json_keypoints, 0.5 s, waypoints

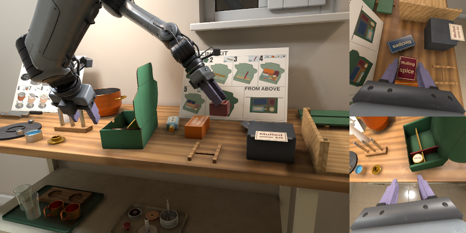R 102 4 131, 19 60 -78, 89 -44 -12, 50. L 538 35 119, 45 -42 -79, -67 -74 0, 49. Base. Camera 137 -738 336, 28 91 -30, 95 -31 -6
{"right": {"points": [79.0, -67.7, 224.1, 71.1, 19.9, 135.3, 133.2, -11.2, 126.7]}, "left": {"points": [484.1, 85.0, 213.7, 515.2, 9.5, 119.1, 561.7, 60.9, 118.9]}, "base": [0.0, 0.0, 0.000]}

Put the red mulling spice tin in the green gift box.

{"right": {"points": [78.8, -67.2, 224.2, 70.9, 20.3, 135.3, 133.1, -10.8, 126.7]}, "left": {"points": [434.7, 242.8, 314.3, 469.3, 168.7, 220.6, 510.7, 218.7, 218.9]}, "base": [0.0, -0.1, 0.000]}
